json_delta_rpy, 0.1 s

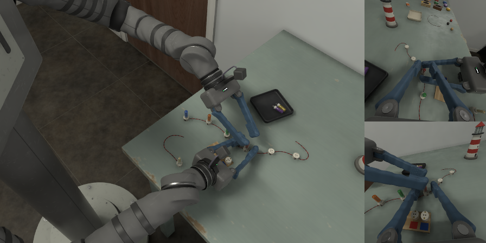R 617 54 826, 68 67 -29, 70 -71 0, 32. L 618 63 862, 56 -61 -56, -71 -70 5, 24. Camera 479 -395 1572, -4 57 -82, 100 5 -2

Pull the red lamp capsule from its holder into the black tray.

{"left": {"position": {"x": -0.4, "y": -0.2, "z": -3.3}}}
